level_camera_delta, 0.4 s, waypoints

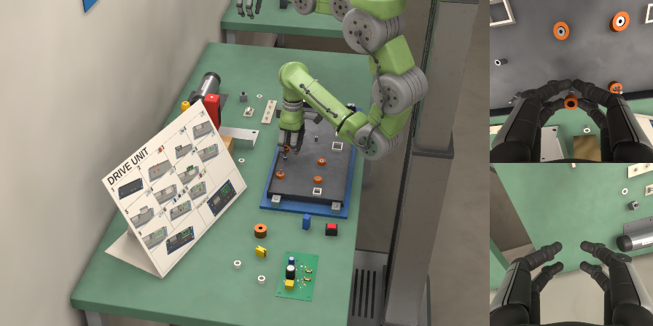R 2 1015 2234, 0 100 0, -44 0 -90, 27, tips 18 -21 147, 18 22 147, -18 21 146, -18 -21 146. L 122 1182 1620, 0 100 0, -37 0 -93, 0, tips 18 9 144, 18 -6 144, -18 -17 147, -18 17 147. Base. Camera 1246, -1 61 79, 100 2 0

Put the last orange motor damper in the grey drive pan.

R500500500500500500501t501500500i500501500m500500500r500500500 L500510499t500497498i500506498m500515494r500485494 B500500500
